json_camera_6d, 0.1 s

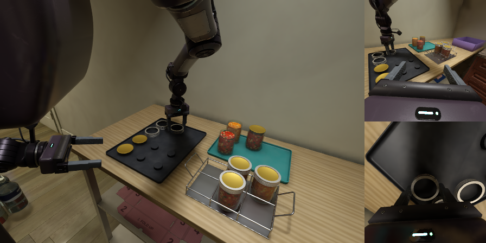R -28 29 884, -3 88 48, -91 17 -38, 70. L -243 85 500, 92 2 39, 34 46 -82, 100. Base. Camera 476, 3 -88 -48
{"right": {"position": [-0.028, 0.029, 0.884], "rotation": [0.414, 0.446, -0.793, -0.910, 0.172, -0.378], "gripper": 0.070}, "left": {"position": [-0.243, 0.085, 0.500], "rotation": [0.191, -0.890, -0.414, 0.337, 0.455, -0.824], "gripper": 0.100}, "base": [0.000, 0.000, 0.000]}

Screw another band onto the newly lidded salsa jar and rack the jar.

{"right": {"position": [-0.024, 0.006, 0.869], "rotation": [0.419, 0.445, -0.792, -0.907, 0.174, -0.382], "gripper": 0.062}, "left": {"position": [-0.243, 0.085, 0.500], "rotation": [0.191, -0.890, -0.413, 0.337, 0.455, -0.824], "gripper": 0.100}, "base": [0.000, 0.000, 0.000]}
